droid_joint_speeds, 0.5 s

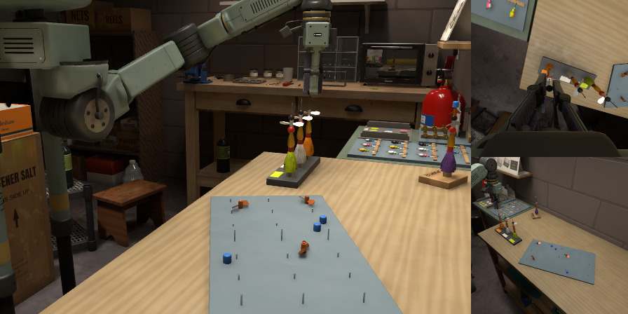R joints -64 109 69 76 76 114 161, 724 213 197, 0 0 -100, 0 -100 0, 11. Torso joints 602. Base. Camera 597 -918 310, -5 97 -25, 100 5 0

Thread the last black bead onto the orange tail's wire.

[-0.08, -0.01, 0.15, 0.14, -0.07, -0.18, -0.03, 1.00, -0.001, 0.000, 0.000, 0.000]
